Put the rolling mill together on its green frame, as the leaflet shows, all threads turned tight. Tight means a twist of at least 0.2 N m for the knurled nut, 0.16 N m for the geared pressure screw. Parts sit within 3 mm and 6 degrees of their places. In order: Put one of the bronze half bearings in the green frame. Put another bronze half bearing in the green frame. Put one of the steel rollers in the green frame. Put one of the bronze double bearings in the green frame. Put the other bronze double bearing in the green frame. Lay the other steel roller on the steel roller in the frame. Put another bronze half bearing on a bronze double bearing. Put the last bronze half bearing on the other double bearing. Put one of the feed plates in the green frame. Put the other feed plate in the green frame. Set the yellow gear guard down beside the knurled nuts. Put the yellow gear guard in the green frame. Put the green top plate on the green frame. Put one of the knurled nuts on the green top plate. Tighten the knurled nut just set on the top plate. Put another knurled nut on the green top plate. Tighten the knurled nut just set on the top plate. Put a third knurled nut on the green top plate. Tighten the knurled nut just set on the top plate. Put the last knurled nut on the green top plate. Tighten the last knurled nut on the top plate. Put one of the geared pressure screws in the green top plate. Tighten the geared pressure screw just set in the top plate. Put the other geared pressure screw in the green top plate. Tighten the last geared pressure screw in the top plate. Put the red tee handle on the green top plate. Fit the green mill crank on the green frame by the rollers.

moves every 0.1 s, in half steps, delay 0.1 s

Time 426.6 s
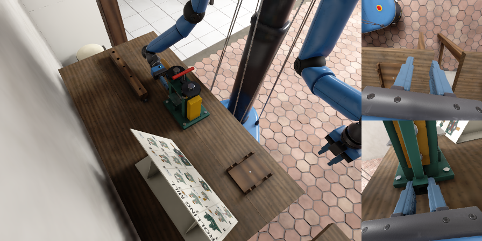C558 R486710432552528419416499445026e513638480 L621673321500600500543500410033e614639397

R508498491
R506498492
R508498491
R508498491
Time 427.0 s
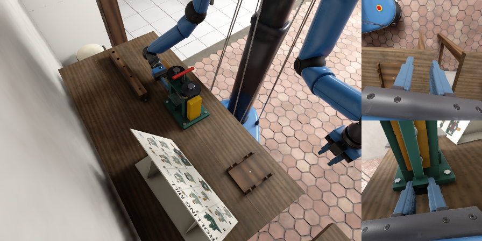C558 R487710430552528419416500445026e515639479 L621673321500600500543500410033e614639397

R506498492
R508498491501498498500
R507498490
R506498492
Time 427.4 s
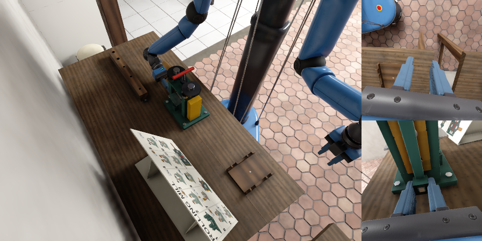C558 R489710428553528420417501445026e516639479 L621673321500600500543500410033e614639397

R503496497
R503496497
hold
hold
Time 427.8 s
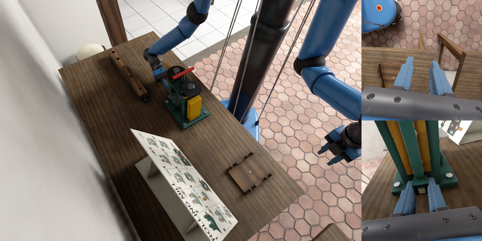C558 R489710427553528420416501445026e517639479 L621673322500600500543500410033e614639397

R502498499500500500500
hold
hold
hold
R500498500
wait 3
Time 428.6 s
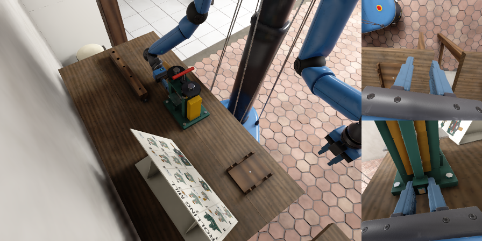C558 R489710427553528420416501445026e517639479 L621673321500600500543500410033e614639397

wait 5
R500500500500500500510
hold
hold
hold
hold
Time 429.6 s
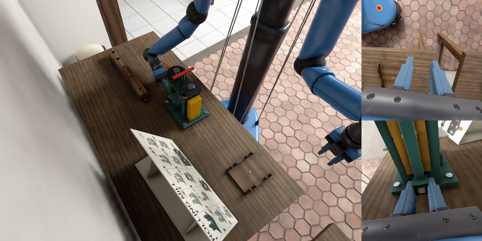C558 R489710427553528420416501445026e516639479 L621673321500600500543500410033e614639397

hold
R496496509
R484488525498500501500
R476476538
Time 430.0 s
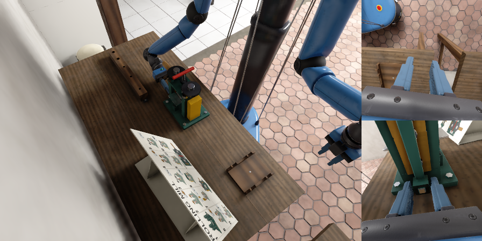C558 R488709428553528420417501445036e516639479 L621674321500600500543500410033e614639397

R474460541
R476450538502502501500
R475444536504506505500
R474442532505514509500
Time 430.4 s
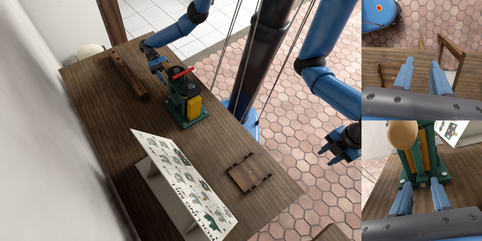C558 R483702436552529420416500446036e518639481 L621673321500600500543500410033e614639397

R473442531508522512500
R475448528508524512500
R479458521505520511500
R485472513502514508500
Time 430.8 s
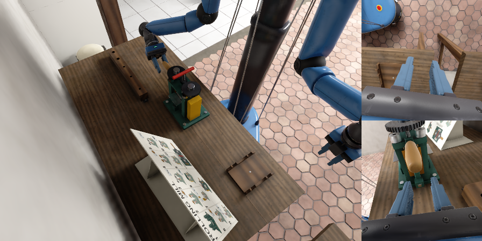C558 R477689443537537415409495458036e529640480 L621673321500600500543500410033e614639397

R493486506
hold
hold
hold
